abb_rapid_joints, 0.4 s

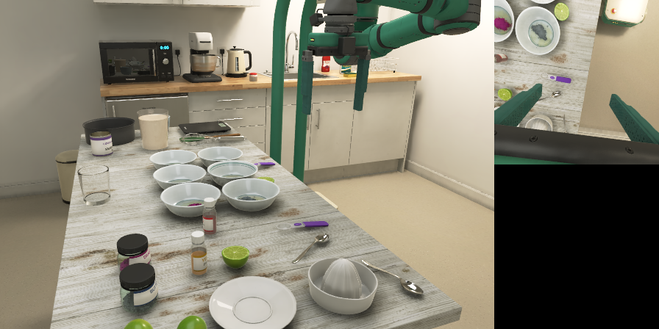R joints -8 104 82 94 75 97 92, 531 -362 285, 0 0 -100, 0 100 0, 128. Camera 1318 -860 468, -88 32 -34, 34 94 1
MoveAbsJ [-7.9,104.2,81.8,94.3,75.1,96.8,91.6], vmax, fine, tool0;
g_MoveTo 128.0;

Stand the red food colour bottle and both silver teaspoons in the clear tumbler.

MoveAbsJ [-6.0,103.7,82.6,92.2,74.8,96.4,88.9], vmax, fine, tool0;
g_MoveTo 112.7;
